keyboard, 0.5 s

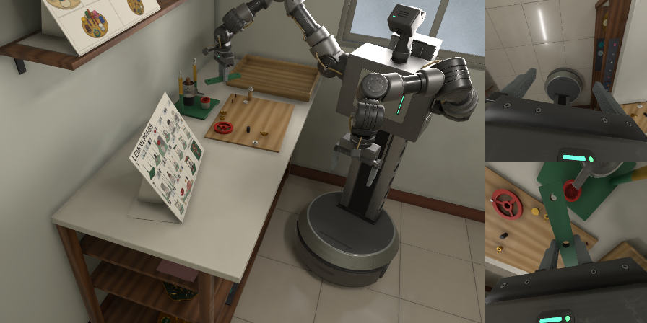R -48 828 1676, 1 100 0, -51 0 86, 30. L 380 767 931, 0 100 0, -79 0 61, 110. Base. Camera 1001, 3 62 78, 100 -5 0

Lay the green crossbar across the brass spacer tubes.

R> a81 r49 w9 q19 x30
